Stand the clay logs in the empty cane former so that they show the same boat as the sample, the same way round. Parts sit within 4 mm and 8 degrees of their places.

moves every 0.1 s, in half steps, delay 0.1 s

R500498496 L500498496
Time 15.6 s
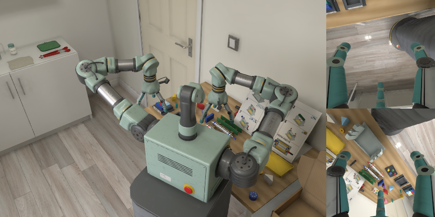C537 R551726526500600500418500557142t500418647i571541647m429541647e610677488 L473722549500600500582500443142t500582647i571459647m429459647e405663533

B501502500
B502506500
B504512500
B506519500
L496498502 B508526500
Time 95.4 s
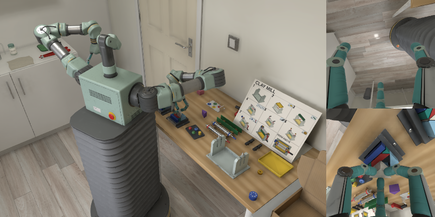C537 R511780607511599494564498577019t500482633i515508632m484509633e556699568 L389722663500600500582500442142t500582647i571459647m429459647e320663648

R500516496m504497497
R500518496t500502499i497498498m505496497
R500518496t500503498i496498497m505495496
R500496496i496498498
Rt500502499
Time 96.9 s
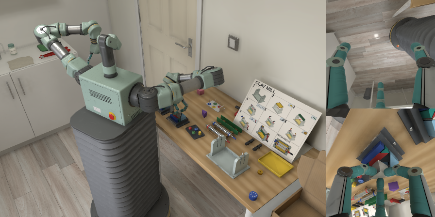C537 R510781607521598500563486577020t500482633i514509632m484509633e554699571 L389722663500600500582500442142t500582647i571459647m429459647e320663648

R490492492521498473500
R496494498515502480500
R504496502508506488500
R510496506502508496500i498499500
R508498504
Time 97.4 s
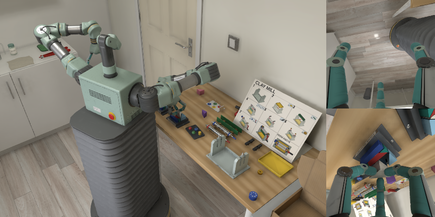C537 R510780607535593510560470574020t500481633i515509632m484508632e549696579 L389722663500600500582500442142t500582647i571459647m429459647e320663648

R506500502500504500500
R502504500
R500510498t500503498i498498498m503498498
R500512498
R500514498
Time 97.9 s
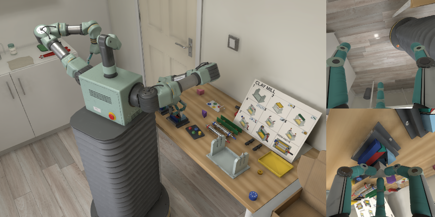C537 R510781608536593509562470573020t500481633i515509633m485508632e549697580 L389722663500600500582500442142t500582647i571459647m429459647e320663648

R500516498
R500498498i495498497m503498499
R502494496i494498497m504498499
hold
hold
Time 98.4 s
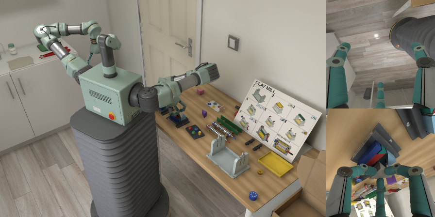C537 R510781608536593509562470573020t500482633i516508633m485508632e549698580 L389722663500600500582500442142t500582647i571459647m429459647e320663648

hold
hold
Rm503498499
Rt500502499i496498497m503499499
R502502498502498506500
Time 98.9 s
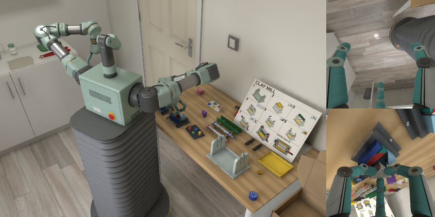C537 R510781607536593509561470573020t500482633i516508633m485508632e549697580 L389722663500600500582500442142t500582647i571459647m429459647e320663648

R504506496501496516500
R504512496503496524500i495498497
R506516494503494530500t500503499i494498497
R506518494503494532500t500503498i493498496m504498498
R508516494505492532500i494498496
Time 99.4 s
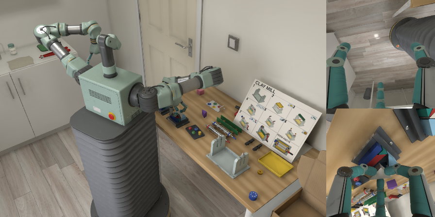C537 R510783607524596511563476574020t500482632i516508633m485508632e553699573 L389722663500600500582500442142t500582647i571459647m429459647e320663648

R508516494505494534500
R506516496505492534500t500503499i494498497
R506514496505494530500
R504510494503498522500t500502499i495499498
R504508492
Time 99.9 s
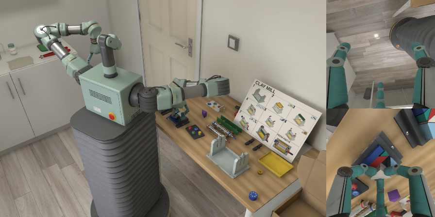C537 R511786607503599514563487576019t500482633i515508632m484508633e560705557 L389722663500600500582500442142t500582647i571459647m429459647e320663648

Ri496499498m504498498
R502504496
hold
R500500498
hold
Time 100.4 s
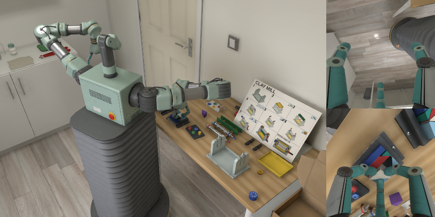C537 R511787607499599514564490576020t500482633i515508632m484508633e561707553 L389722663500600500582500442142t500582647i571459647m429459647e320663648

hold
Rt500501500i498499499m503499499
Ri499500500m501500500
Rt500499500i501501500m499500500
Rt500497500i502501500m498501500
Ri502501500m498501500
